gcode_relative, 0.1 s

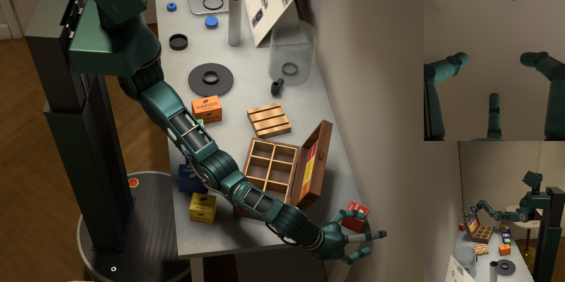R 710 -343 941, 90 38 -24, 1 52 86, 82, tips 0 -49 153, 43 25 153, -43 25 152. Base. Camera 407 -1086 2253, -7 60 -79, 99 11 -1

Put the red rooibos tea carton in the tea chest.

G91 G1 X-3.3 Y10.2 Z-3.4 A-4.6 B0.1 C6.2 S82.9
